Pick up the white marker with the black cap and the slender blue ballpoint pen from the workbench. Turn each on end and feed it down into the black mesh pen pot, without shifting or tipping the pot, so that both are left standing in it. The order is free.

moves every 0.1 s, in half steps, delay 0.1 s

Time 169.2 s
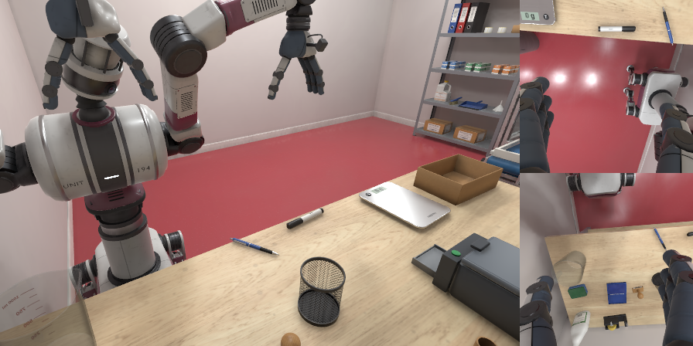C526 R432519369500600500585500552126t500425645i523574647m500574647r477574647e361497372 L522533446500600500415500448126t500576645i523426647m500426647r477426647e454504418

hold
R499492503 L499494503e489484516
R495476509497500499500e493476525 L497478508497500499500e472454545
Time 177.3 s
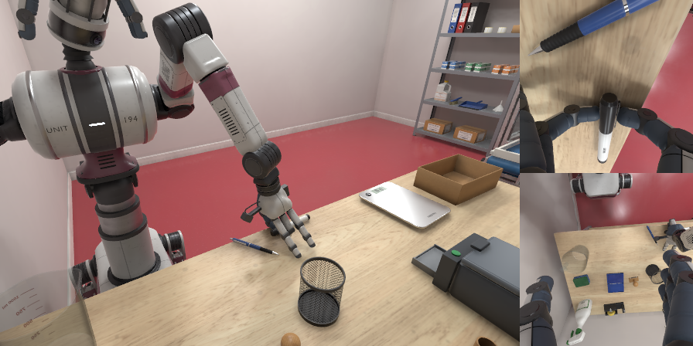C526 R432495369500600500585500552126t500425645i523574647m500574647r477574647e366474392 L511620403521598507442507581015t500520628i523403634m500487630r477401632e458497416

L500478500t500497500i500506505m500505499r500506505
L500474500i500504503m500504499r500506505
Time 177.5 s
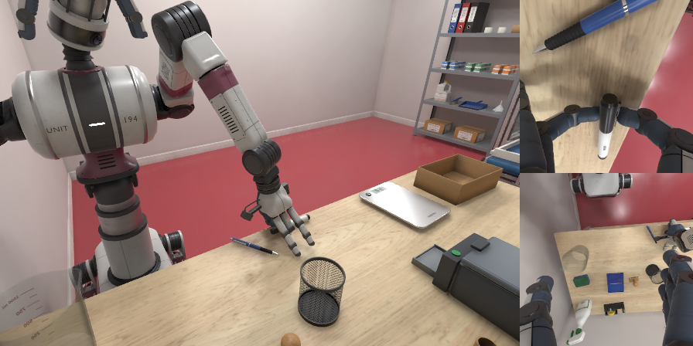C526 R432495369500600500585500552126t500425645i523574647m500574647r477574647e366474392 L511618403521598507442507581015t500520628i523406637m500487630r477404635e457496416

L500470500i500501501r500504503
L500470500
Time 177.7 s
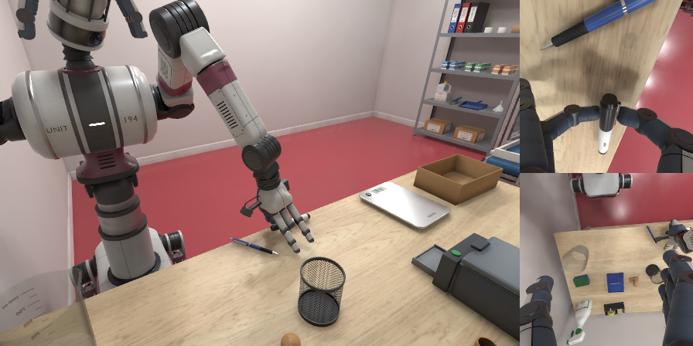C526 R432495369500600500585500552126t500425645i523574647m500574647r477574647e366474392 L511615403521598507442507581016t500520629i523409639m500486631r477408638e456495417

L500472500
L500480500
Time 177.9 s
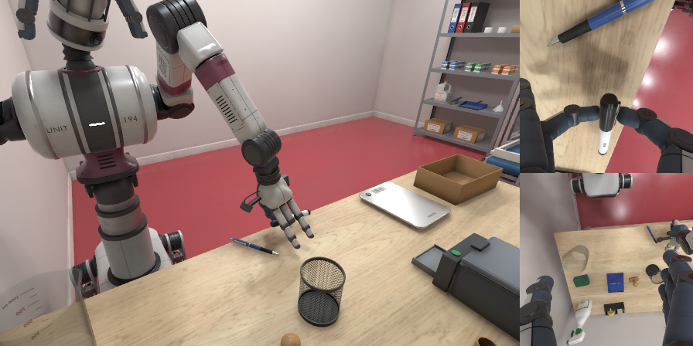C526 R432495369500600500585500552126t500425645i523574647m500574647r477574647e366474392 L511612403521598507442507581016t500520629i523409639m500486631r477408638e455493418

hold
hold
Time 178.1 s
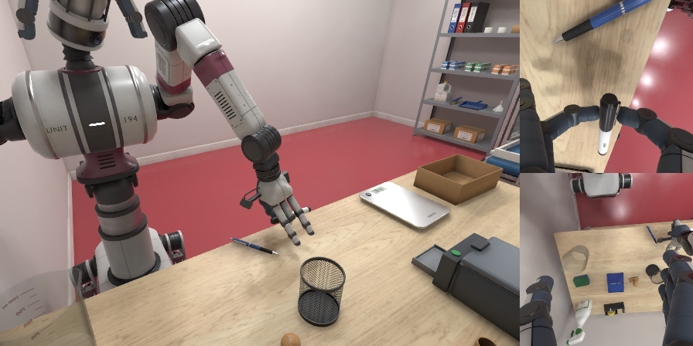C526 R432495369500600500585500552126t500425645i523574647m500574647r477574647e366474392 L511610403521598507442507581016t500520629i523409639m500486631r477409638e454491419

hold
L502480495492498508500
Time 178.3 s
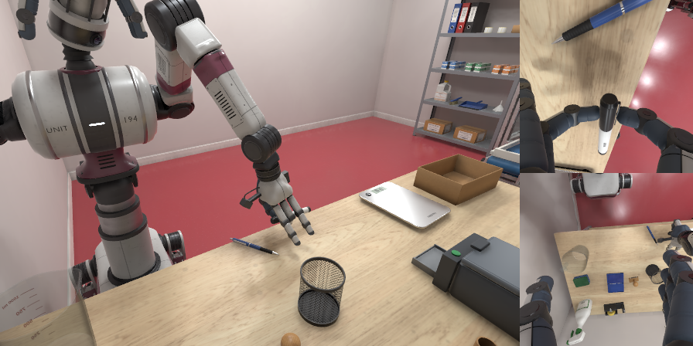C526 R432495369500600500585500552126t500425645i523574647m500574647r477574647e366474392 L511610403521598507442507581016t500520629i523409639m500486631r477409638e453491419

L506458489487494515500
L510432478477490523500t500496498r500499499e538456562
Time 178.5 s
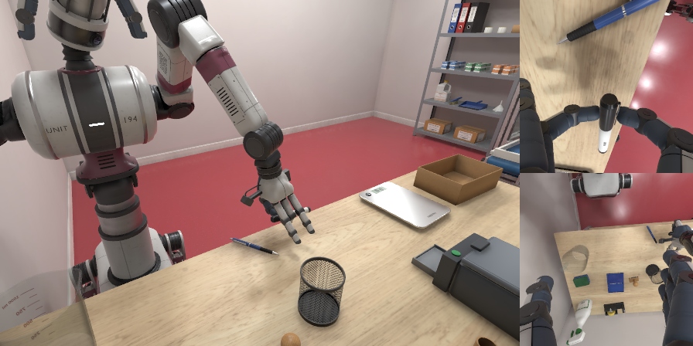C526 R432495369500600500585500552126t500425645i523574647m500574647r477574647e366474392 L511608403518598504441508580016t500520629i523409639m500486631r477409638e455490421

L512418467473486527500t500497498e543456573
L513412455470486531500r500500499e550466574
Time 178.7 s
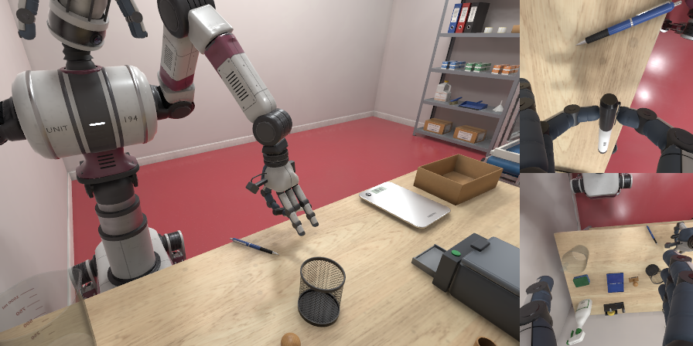C526 R432494369500600500585500552126t500425645i523574647m500574647r477574647e366474392 L512600400509599496437509577016t500520629i523409639m500486631r477409638e458485427

L514418448470486531500t500496498m500506497r500503502
L518422440470486531500t500495498i500501500m500507497r500506504
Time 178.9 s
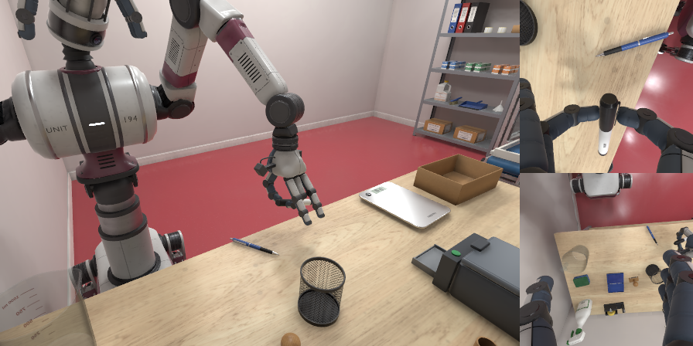C526 R432495369500600500585500552126t500425645i523574647m500574647r477574647e366474392 L513591395499599485432510572016t500520629i523409639m500486631r477409638e463481435

L518426436470484531500i500501501m500508496r500507504
L520432430469484529500t500494497m500509496
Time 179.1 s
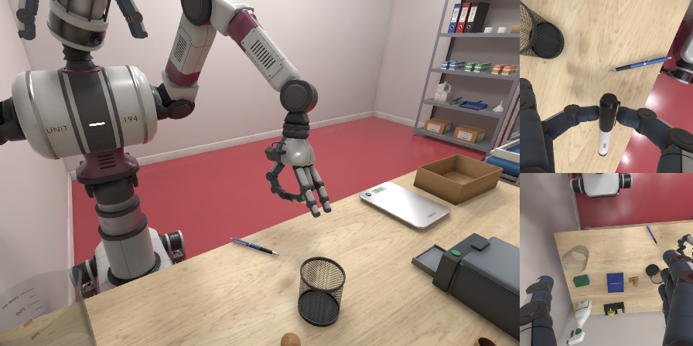C526 R432495369500600500585500552126t500425645i523574647m500574647r477574647e366474392 L515583388489596474427510567015t500520629i523411640m500487631r477412640e468480441

L520440426469486529500i500499499m500510495r500504502
L523446422469486529500t500494497i500499499r500505502
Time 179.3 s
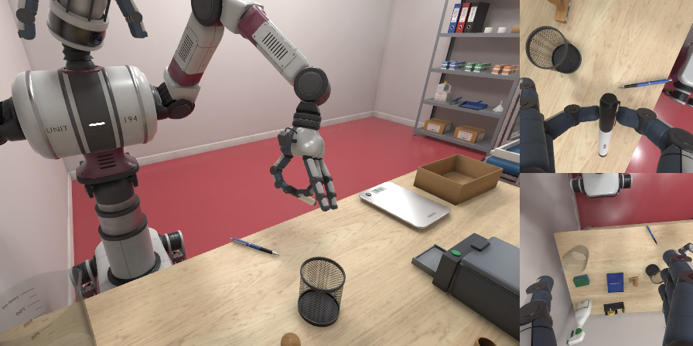C526 R432494369500600500585500552126t500425645i523574647m500574647r477574647e366474392 L517575380481591463422509562015t500520629i523412641m500487630r477416642e473481444

L521452419469486529500t500493497m500510495r500505502
L522460414470486531500r500505502
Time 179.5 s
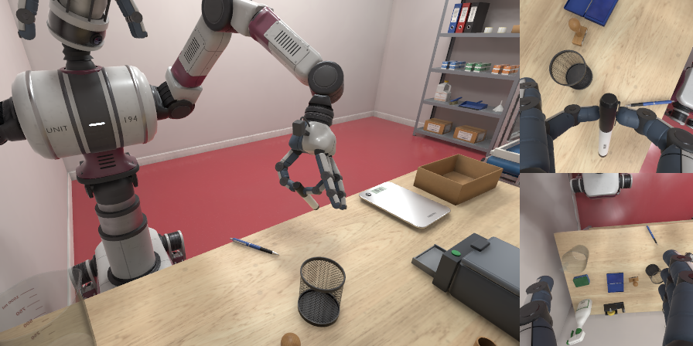C526 R432495369500600500585500552126t500425645i523574647m500574647r477574647e366474392 L519570372474584452418507557015t500520628i523414642m500487630r477418643e479485446

L522468410470486531500
L523478407467484530500
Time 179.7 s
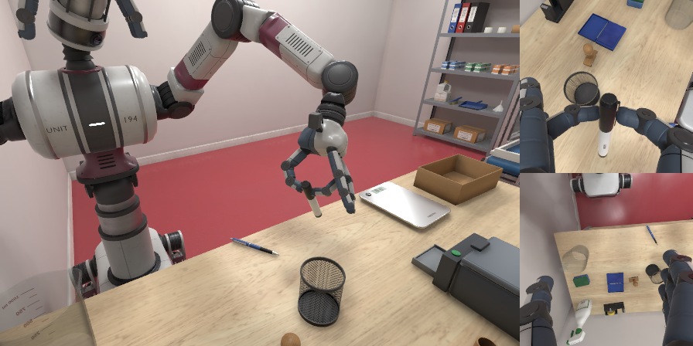C526 R432494369500600499585500552126t500425645i523574647m500574647r477574647e366474392 L521565362468575443415504553014t500519628i523416643m500487630r477421644e484490446

L523486407467484530500
L522496414469484529500
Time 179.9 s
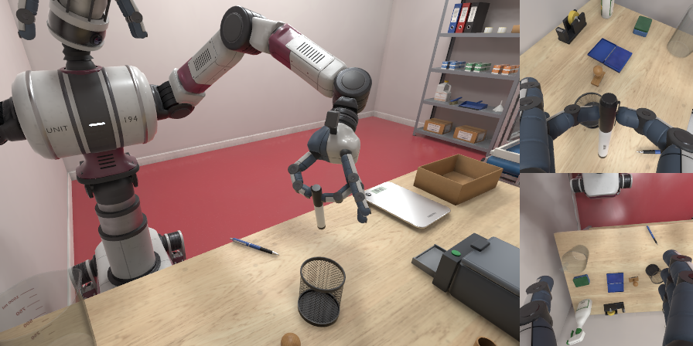C526 R432495369500600500585500552126t500425645i523574647m500574647r477574647e366474392 L524563352464565433412500548014t500519628i523416643m500487630r477422645e490497444

L517504425472486525500
L513508444479490518500
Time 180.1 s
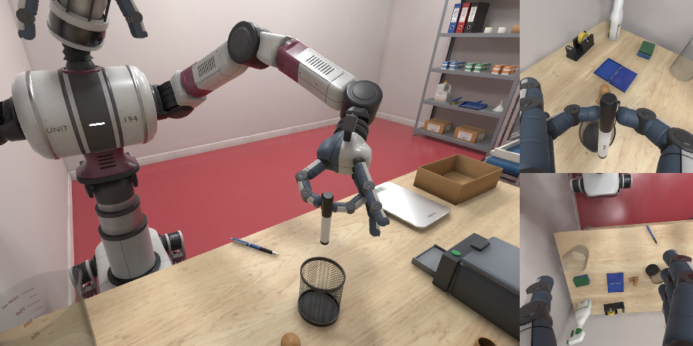C526 R432495369500600500585500552126t500425645i523574647m500574647r477574647e366474392 L526562344461554425410496543014t500519628i523416643m500487630r477422645e494505442

L507508462486492513500
L503506481t500494497m500509496r500501501
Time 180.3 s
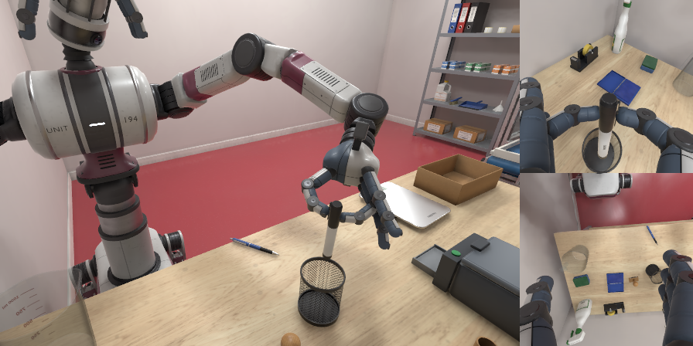C526 R432495369500600500585500552126t500425645i523574647m500574647r477574647e366474392 L527563338461546421409494541014t500519628i523416643m500487630r477422645e496511439

L501504493t500495498m500508497
Lt500497499m500505499
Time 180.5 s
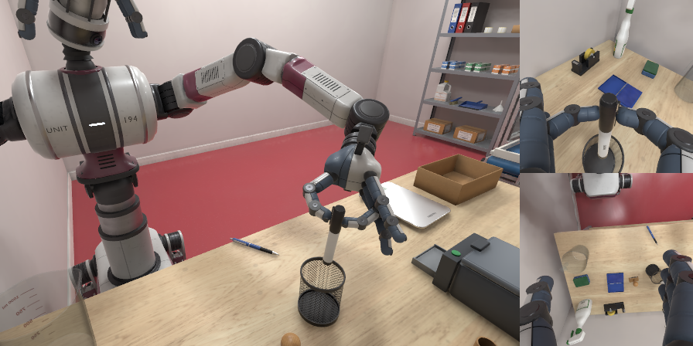C526 R432495369500600500585500552126t500425645i523574647m500574647r477574647e366474392 L528563337461544419409493540015t500519628i523416643m500487631r477422645e497514438

Li500494496m500505498r500497499
Li500493496r500496498
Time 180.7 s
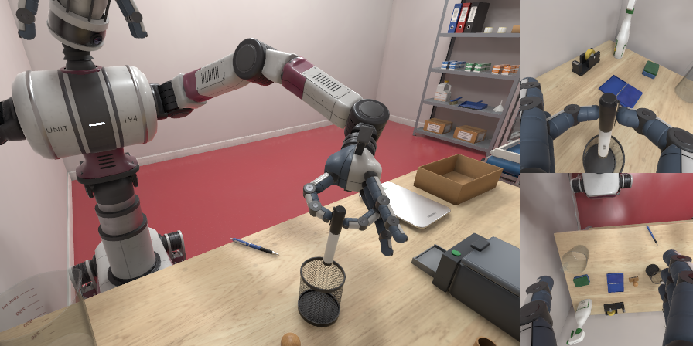C526 R432495369500600500585500552126t500425645i523574647m500574647r477574647e366474392 L528563337461544419409493540015t500519629i523416643m500486631r477422645e497514438

L498510501498500501500i500493495m500506497r500495497
L497526499494500501500e505512496
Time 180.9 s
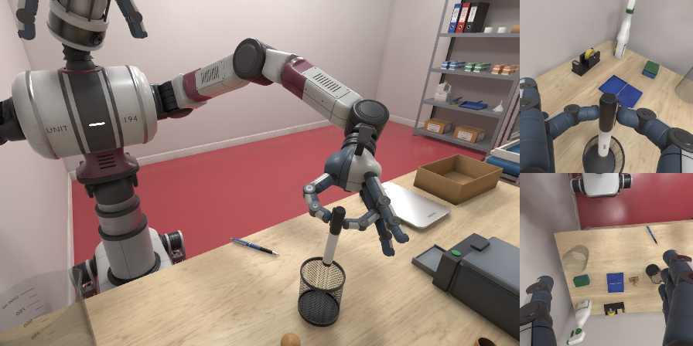C526 R432495369500600500585500552126t500425645i523574647m500574647r477574647e366474392 L527563337461544419409493540015t500520629i523412641m500486632r477420644e497514438

L497550497492500501500
L497570497i500502501r500498499
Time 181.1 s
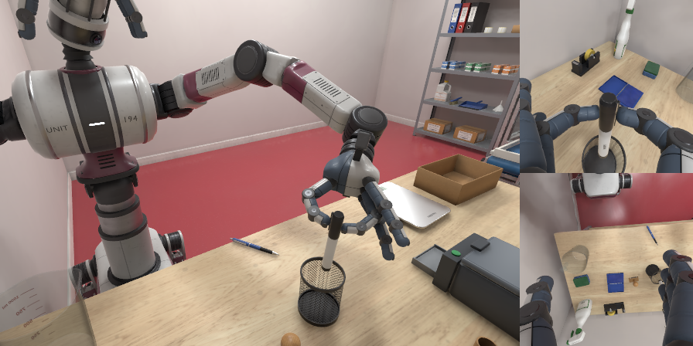C526 R432494369500600500585500552126t500425645i523574647m500574647r477574647e366474392 L527566336461541418409494540015t500520629i523410639m500486631r477418643e497515438

L497582499496500502500
L500584500i500504503
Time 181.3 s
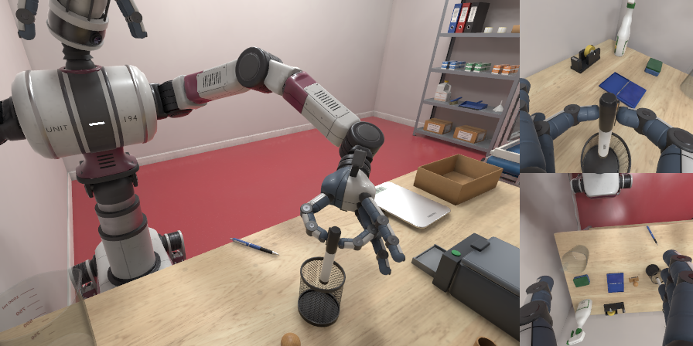C526 R432495369500600500585500552126t500425645i523574647m500574647r477574647e366473392 L527574336461540417409494540015t500520629i523410639m500486631r477417642e499519438

L501576502500500500500
L500558500
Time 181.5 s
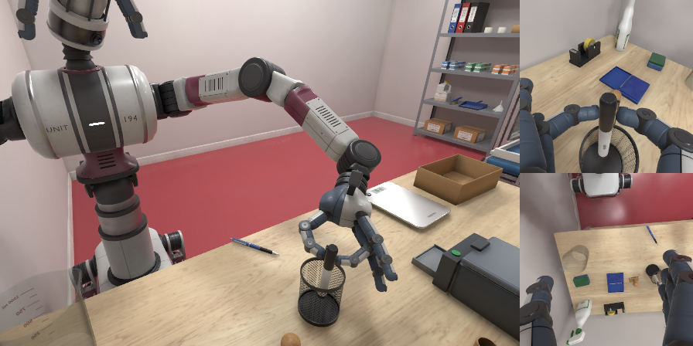C526 R432495369500600500585500552126t500425645i523574647m500574647r477574647e366473392 L527583336461539417409494540015t500520629i523412640m500486631r477416642e500525437

L500540500i500499499
L500526500
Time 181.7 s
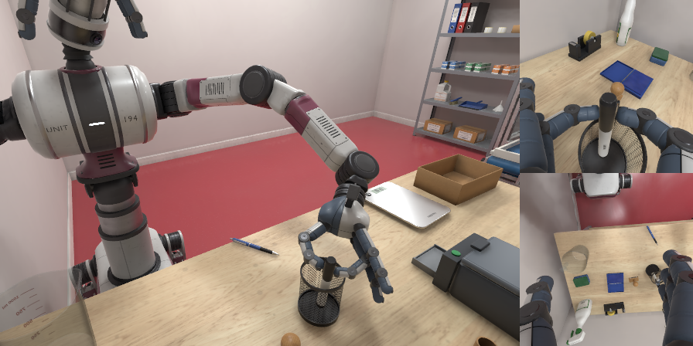C526 R432495369500600500585500552126t500425645i523574647m500574647r477574647e366473392 L527589336461540417409494540015t500520629i523413641m500486631r477416642e501529436

L500514500t500498499i500499499m500503498
L500510500t500500501i500500501m500501500
